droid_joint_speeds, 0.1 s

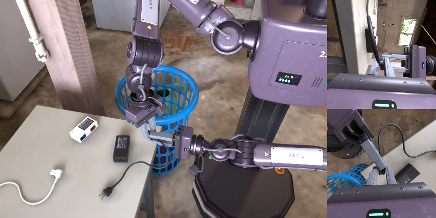R joints 31 126 -43 132 -57 23 56, 291 -422 869, 7 12 -99, 86 -50 0, 21. L joints 51 -9 -99 78 8 4 142, 300 -405 860, -2 -100 -1, -1 -1 100, 13. Torso joints 608. Camera 806 -259 1532, -68 -15 -72, -22 98 0

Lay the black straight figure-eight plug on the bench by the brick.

[0.00, 0.00, 0.00, 0.00, 0.00, 0.00, 0.00, 1.00, 0.00, 0.00, 0.00, 0.00, 0.00, 0.00, 0.00, 0.72, 0.000]
